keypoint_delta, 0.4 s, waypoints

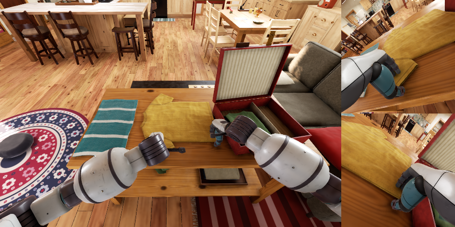R 238 647 458, 0 100 0, -2 0 100, 46, tips 22 25 153, 30 91 155, 6 91 154. L -57 644 374, -1 100 1, 19 1 -98, 46, tips 22 -25 153, 30 -91 155, 6 -91 154. Base. Head 0 45. Camera 1449, 0 71 71, 100 0 0

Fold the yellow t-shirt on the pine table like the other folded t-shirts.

R500503500500500496500500505t500500500i500500500m500500500 L500502500501501496499501504t500500500i500500500m500500500 B500500500
